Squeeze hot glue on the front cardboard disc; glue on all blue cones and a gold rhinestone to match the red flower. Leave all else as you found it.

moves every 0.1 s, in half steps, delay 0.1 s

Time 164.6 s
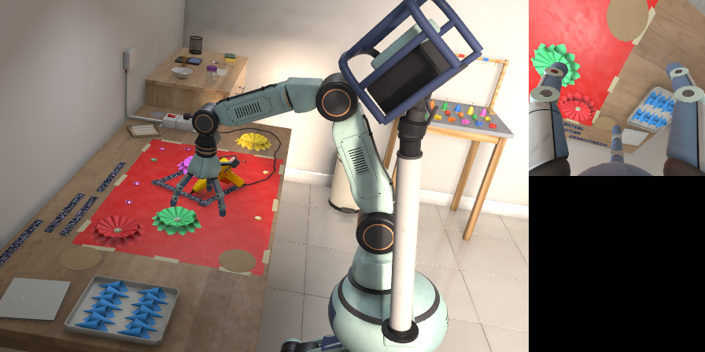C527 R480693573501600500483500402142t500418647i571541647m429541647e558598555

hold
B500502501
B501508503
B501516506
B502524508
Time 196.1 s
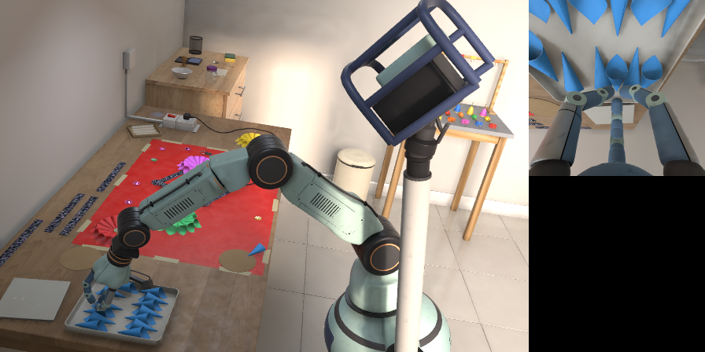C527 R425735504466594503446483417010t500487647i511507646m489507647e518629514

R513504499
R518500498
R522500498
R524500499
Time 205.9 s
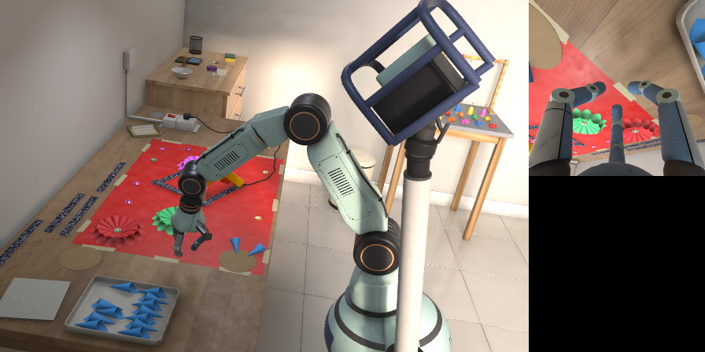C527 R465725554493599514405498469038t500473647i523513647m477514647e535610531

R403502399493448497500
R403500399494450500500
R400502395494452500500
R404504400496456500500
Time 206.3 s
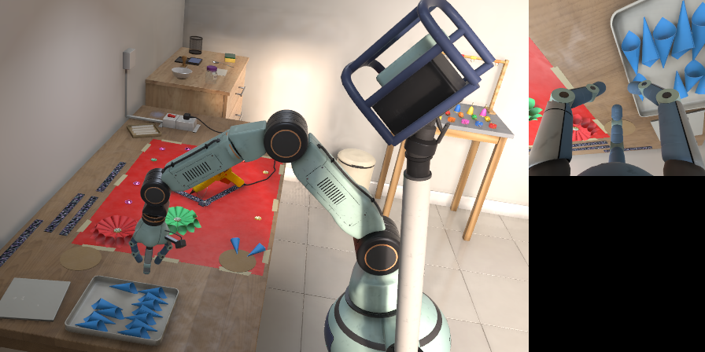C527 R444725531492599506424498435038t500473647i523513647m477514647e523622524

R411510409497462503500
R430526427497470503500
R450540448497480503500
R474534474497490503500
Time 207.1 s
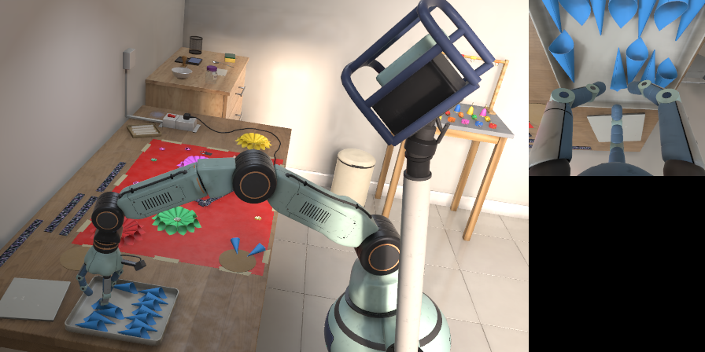C527 R424733510490599501446496416038t500473647i523513647m477514647e512640517

hold
R500512506497498501500
R499522513
R499520513500502500500
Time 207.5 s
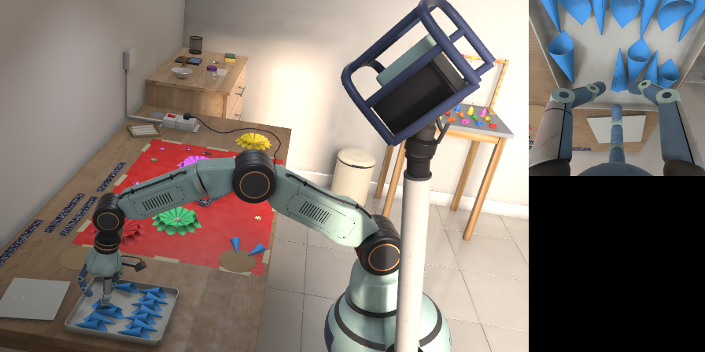C527 R424736512489599500447494415038t500473647i523513647m477514647e511641518

R498514510500506500500
R496510509500508500500
R496508509500508500500
R497506507500506500500
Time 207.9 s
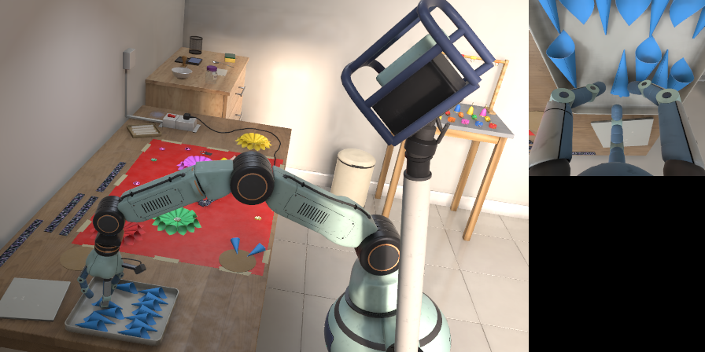C527 R423738514490599500443494418038t500473647i523513647m477514647e510642519

R497504507500506500500
R497504503
R497504497
R495504496
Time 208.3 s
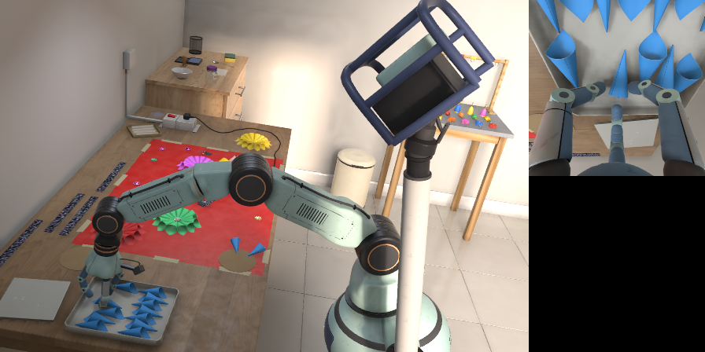C527 R423739514490599501440494420038t500473647i523513647m477514647e510644519

R494504498
hold
R498500499
hold
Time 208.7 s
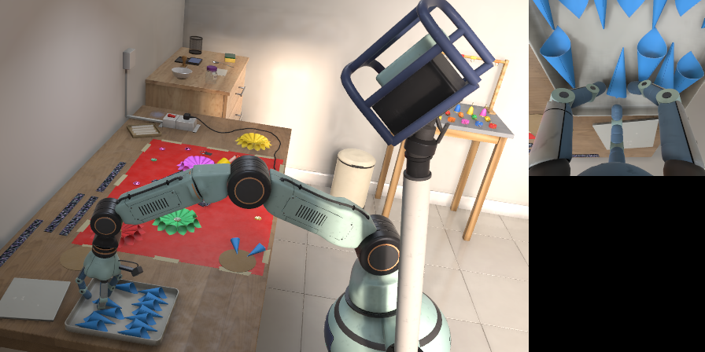C527 R422740514490599501440494420038t500473647i523513647m477514647e509645519

hold
R498500499500508500500
R496500500500516500500
R494500500502518501500
R496500500502516501500
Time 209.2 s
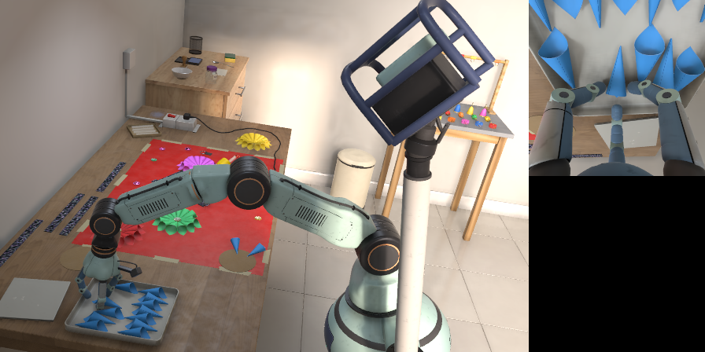C527 R421740514490599502435495425038t500473647i523513647m477514647e509646519

R497500501
hold
hold
hold
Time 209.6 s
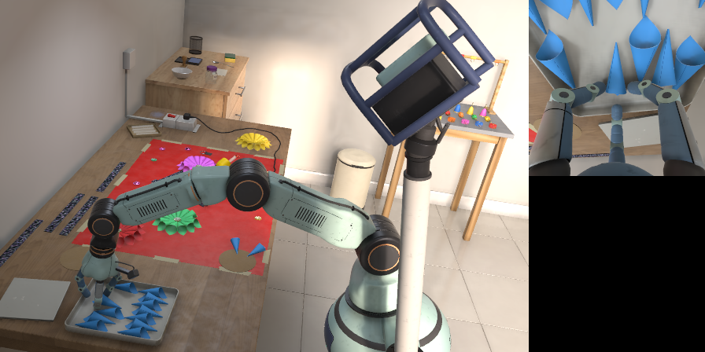C527 R421740514490599503431495428037t500473647i523513647m477513647e509646518

Rt500502500i498499500
Ri496498499
Rt500502500
Rt500502500i496498499
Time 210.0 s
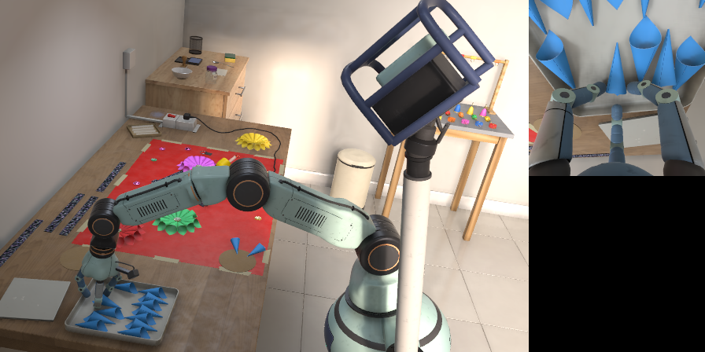C527 R421740514490599503431495428035t500475647i521512646m477513647e509646518

Rt500502500i497498499
Rt500502500i497498499
Rt500502500i497498499
hold
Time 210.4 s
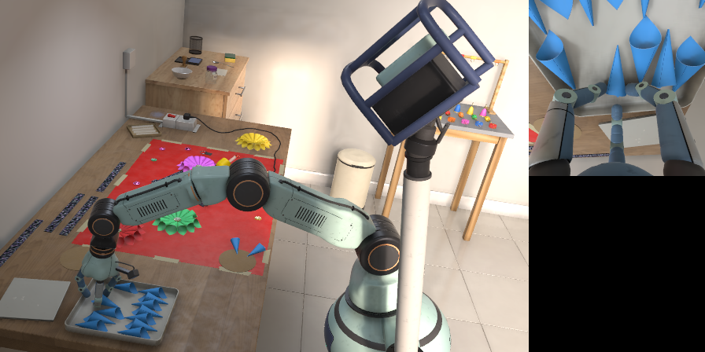C527 R421740514490599503431495428033t500476647i519511646m477513647e509646518

Rt500502500
hold
Ri499497499
hold
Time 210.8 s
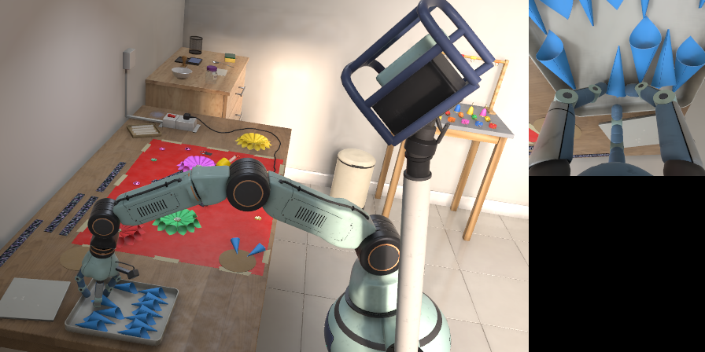C527 R421740514490599503431495428032t500476647i518511646m477513647e509646518

hold
R500494500
R500482500
R500464500
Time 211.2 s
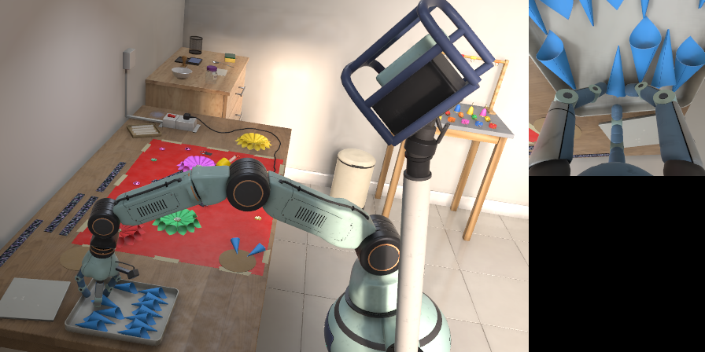C527 R421739514490599503431495428032t500476647i518511646m477513647e509646518

R505450504500502500500
R521448523
R542454545500504500500
R568468572500508500500
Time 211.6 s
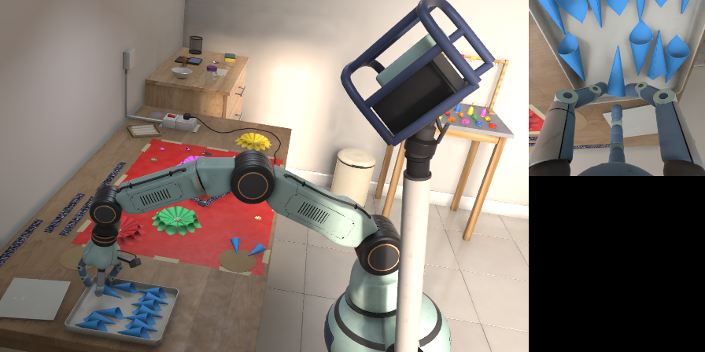C527 R424729518490599503430495429032t500476647i518511646m477513647e514635521

R586486592498510499500
R595496602498510499500
R598500606501510498500
R599500604501512498500
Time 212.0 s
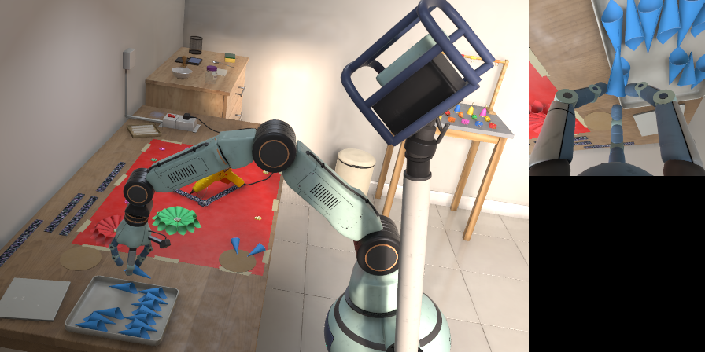C527 R443726538489599503425494434032t500476647i518511646m477513647e526618530

R602500607501514498500
R601502609501514498500
R598502606501512498500
R597500603501512498500
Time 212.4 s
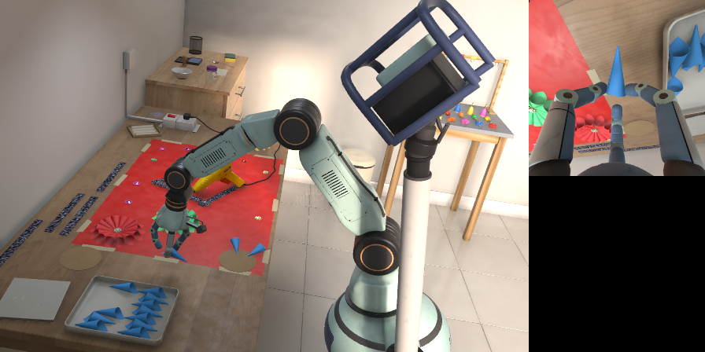C527 R465726561489599504419494442032t500476647i518511646m477513647e538609538

R598502606501512498500
R589510596501510498500
R578522585503508499500
R552540557503506499500
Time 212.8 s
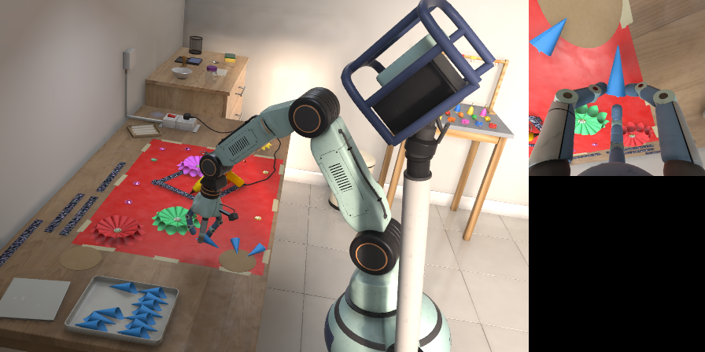C527 R485727583490599504414494449032t500476647i518511646m477513647e545605545

R529554531501504498500
R509546510501502498500
R501526503
R500510500
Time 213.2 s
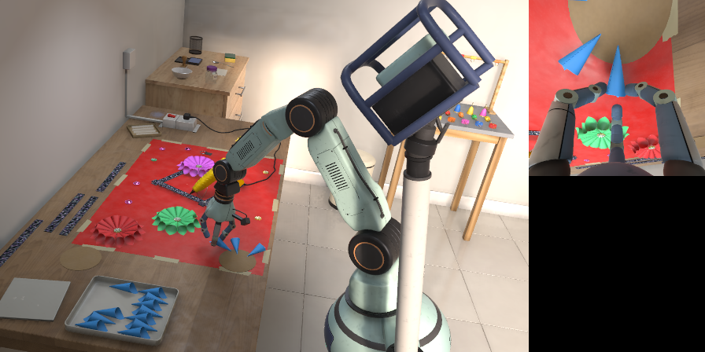C527 R491737589491599505413494451032t500476647i518511646m477513647e542609549

hold
hold
R497506501500502500500
R496512500
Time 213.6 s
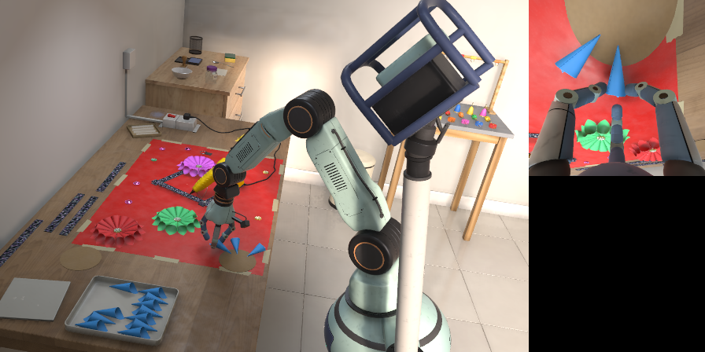C527 R491738589491599505413495451032t500476647i518511646m477513647e542610550

R496514500
R498512499
R500506500
hold
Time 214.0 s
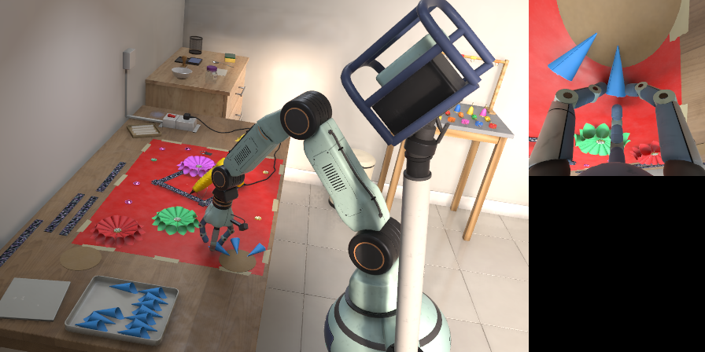C527 R490740589491599505413495452032t500476647i518511645m477513647e540611551

hold
hold
Rt500501500i499499500
Rt500499500i499500500
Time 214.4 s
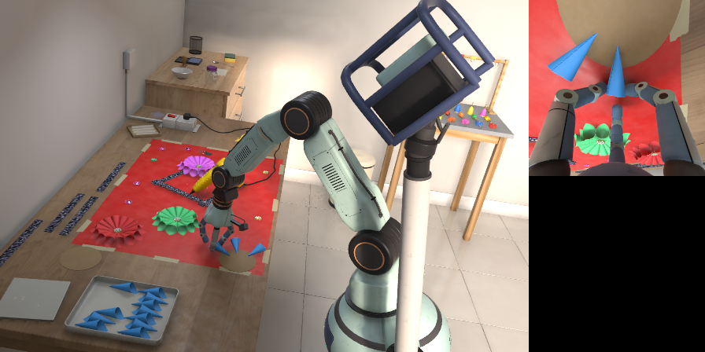C527 R491740589491599505413495452032t500476647i518511646m477513647e540611551

Rt500498500i502501500m498501500
R500500500t500497500i503501500m499501500
R500492500
R500482500t500498500m501500500
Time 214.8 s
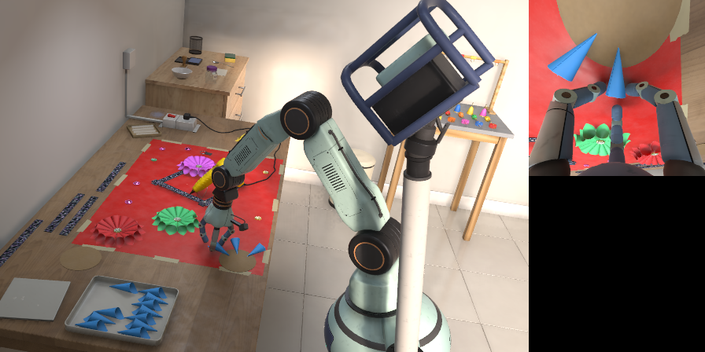C527 R491740589491599505413495452036t500473648i520512646m476514647e541611550

R500466500i502501501
R499452497t500500499i502501501
R486448481500498500500m500499500
R471452458500494500500
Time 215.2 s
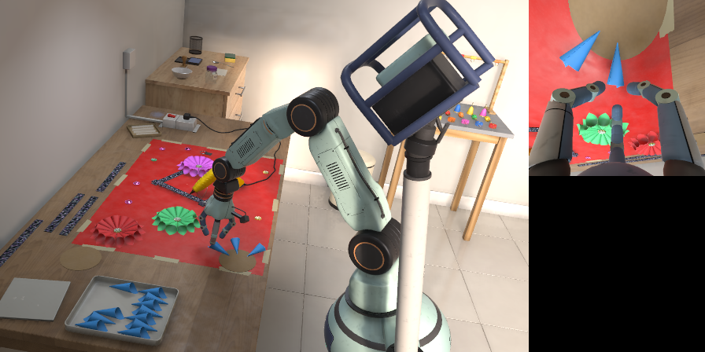C527 R489730587490599505413494451037t500472647i522513647m477514647e545606547

R450466431499490502500
R434482407501488503500
R423492392501486503500
R420498386500486504500
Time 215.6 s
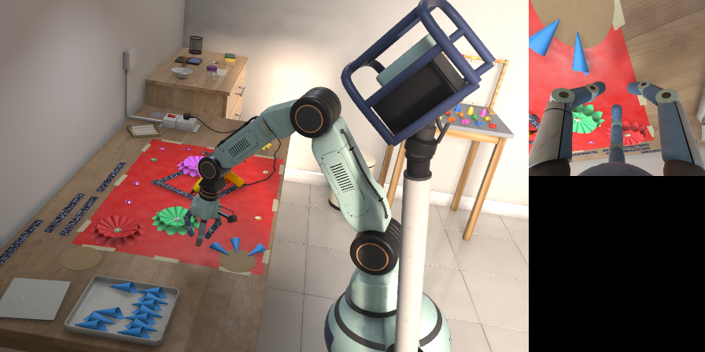C527 R476725569489599506418494444038t500473647i522513647m476513647e543605539

R417500385500484506500
R418500388500482506500
R417502383500482504500
R417500385500482504500
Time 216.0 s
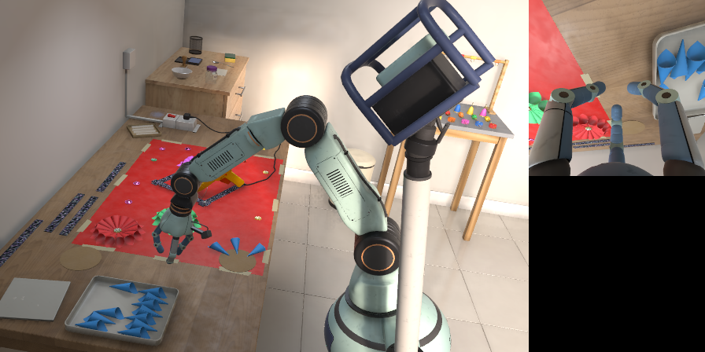C527 R457725543485599505426492434038t500473647i522513647m476513647e535610530

R418500386500482504500
R420502386500484504500
R420504388500486506500
R425508397500486506500
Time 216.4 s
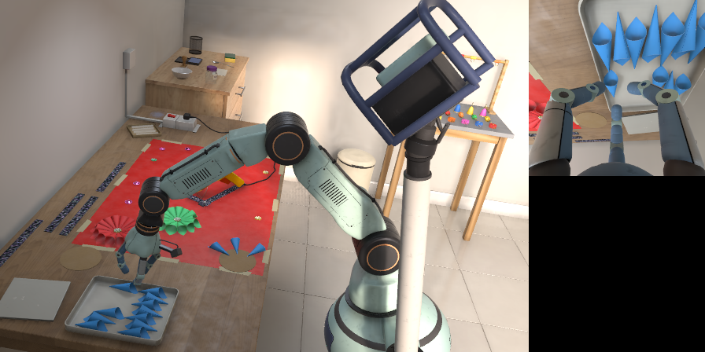C527 R439726518482598504434491425038t500473647i522513647m476513647e525619521

R440524418500490504500
R460538443499494502500
R479532472499496502500
R492520493
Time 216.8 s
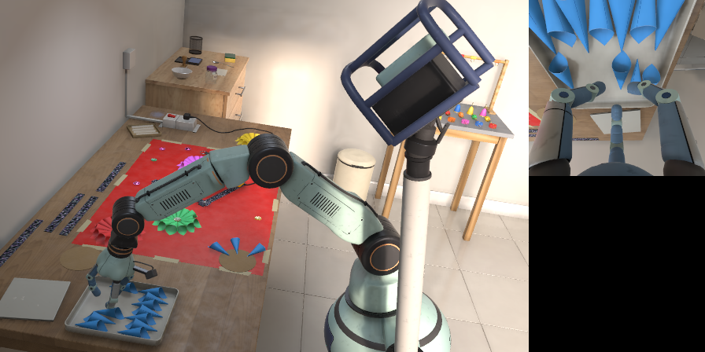C527 R429732505480598504439490421038t500473647i522513647m476513647e518629515

hold
hold
hold
R504504500
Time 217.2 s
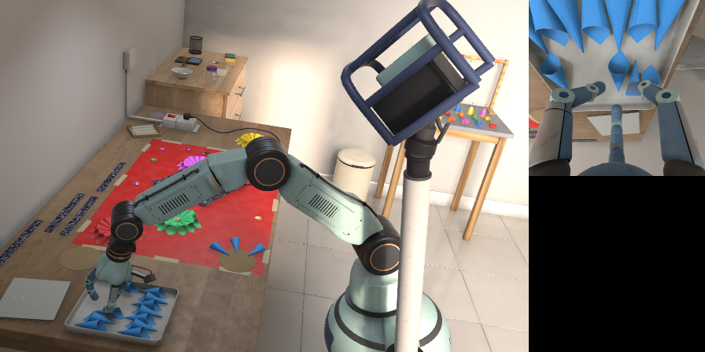C527 R429733505479598503439490421038t500473647i522513647m476513647e518630515

R509510499500498500500
R507514503
R503518508
R503518508500498500500
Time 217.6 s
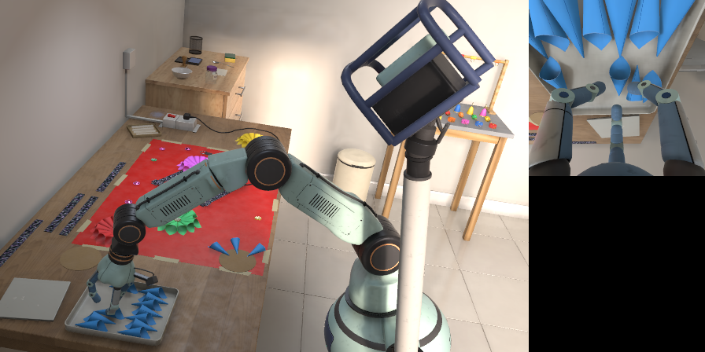C527 R431736505479598503440490421038t500473647i522513647m476513647e518630515

R502514505
R503510503500496500500
R504508501
R504506501500496500500
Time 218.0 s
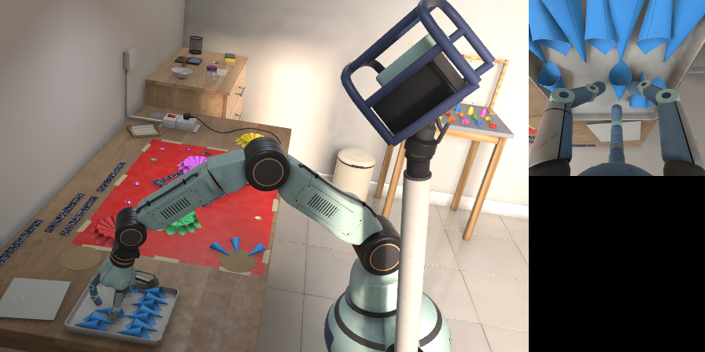C527 R431738506479598503442490419038t500473647i522513647m476513647e517630515

R504504500500496500500
R505504498
R507506494
R507504494
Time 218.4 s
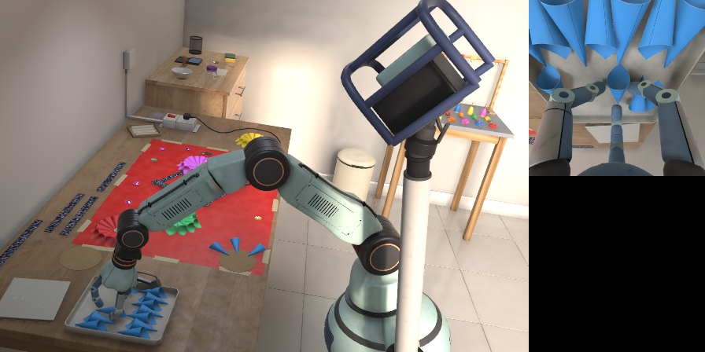C527 R433740506479598502443490418038t500473647i522513647m476513647e517630515

R506502496
hold
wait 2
Rt500502500i499499500
Ri497498499
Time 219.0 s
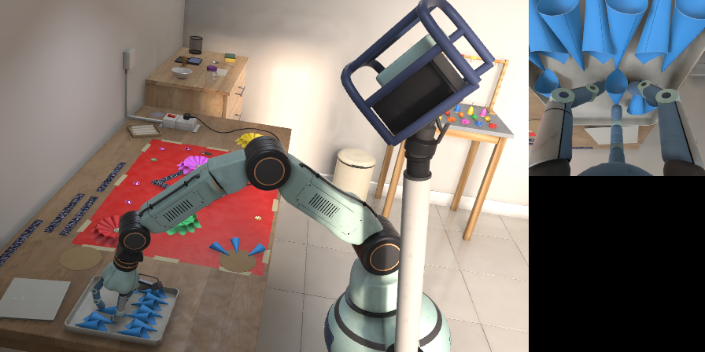C527 R433740505479598502443490418038t500473647i522513647m476513647e518629515

Rt500502500
Rt500502500i496498499
Rt500502500i497498499
Rt500502500i497498499
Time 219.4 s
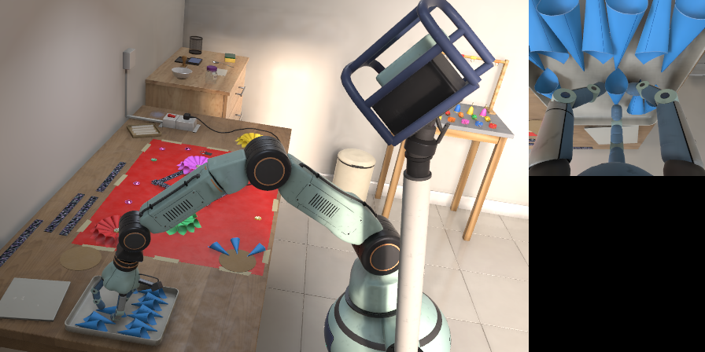C527 R433740505479598502443490418034t500475647i520511646m476513647e518629515

Rt500502500i497498499
hold
Rt500502500
hold
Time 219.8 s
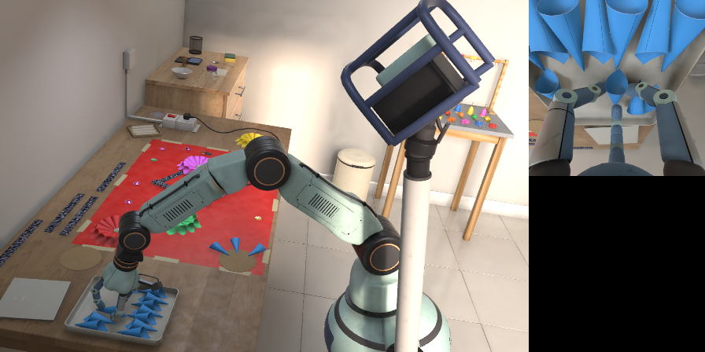C527 R433740505479598502443490418033t500475647i518511646m476513647e518629515

Ri499498499
hold
hold
R500492500
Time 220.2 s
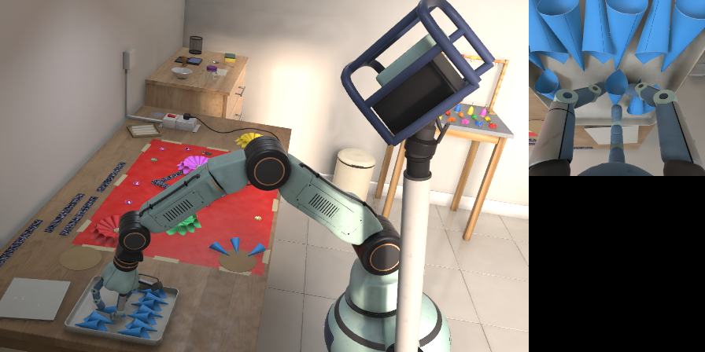C527 R433740505479598502443490418033t500475648i518511645m476513647e518629515

R500480500
R502464501
R507454505
R526450517
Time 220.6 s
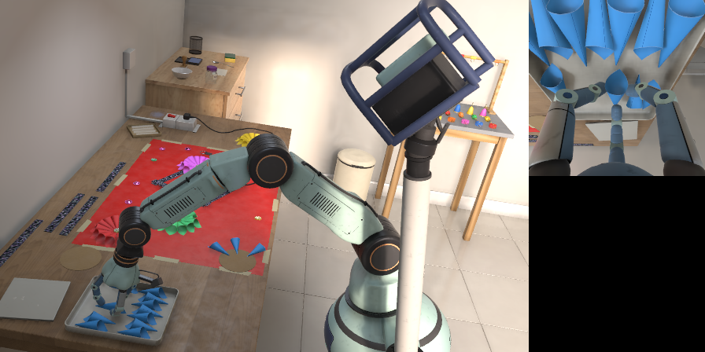C527 R434734505479598502443490418033t500475648i518511645m476513647e520626516

R549452534
R577466554
R600484572
R613496579
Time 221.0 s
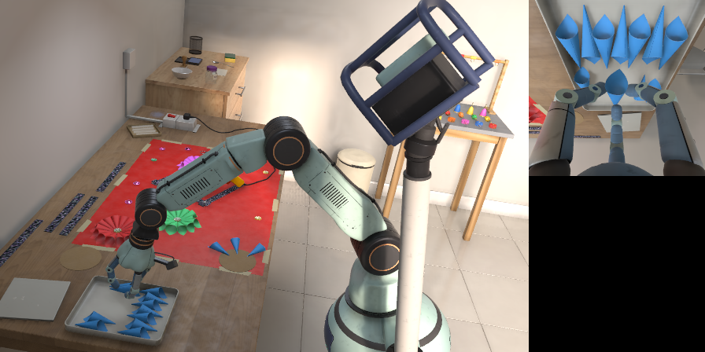C527 R447726514479598502443489418033t500475648i518511645m476513647e533612521

R616502581
R621502585
R619502584501502498500
R617502583
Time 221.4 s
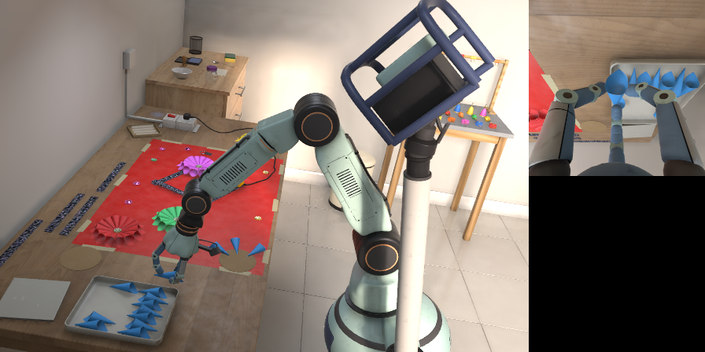C527 R473725532478598502443489419033t500475648i518511645m476513647e549600527

R619502584
R617500583
R617500583
R619502584
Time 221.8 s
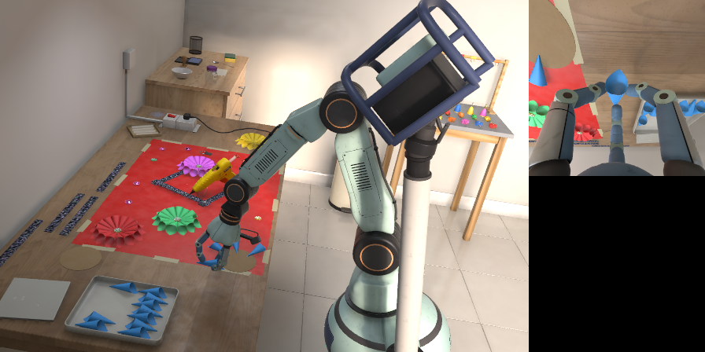C527 R499725550478598502443489419033t500475648i518511645m476513647e563594530

R619504586501502498500
R610512580
R595522570
R565542547
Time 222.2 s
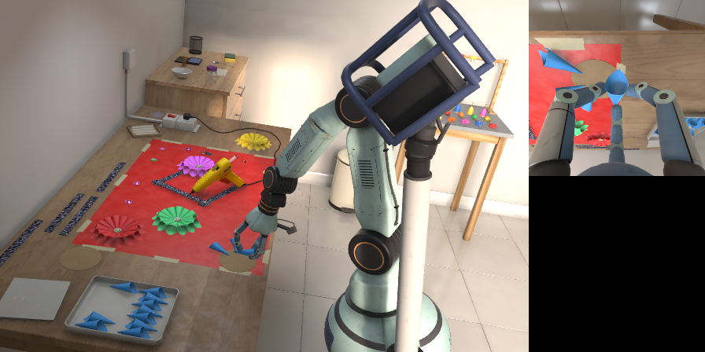C527 R524727568478598501442488419033t500475648i518511645m476513647e568592533

R532556523
R513546511
R505528504
R500512500
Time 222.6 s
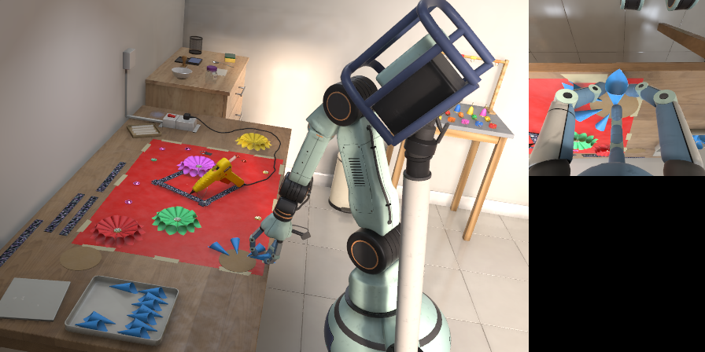C527 R531736573479598502442489419033t500475648i518511645m476513647e562596541

hold
hold
hold
hold
R497506503
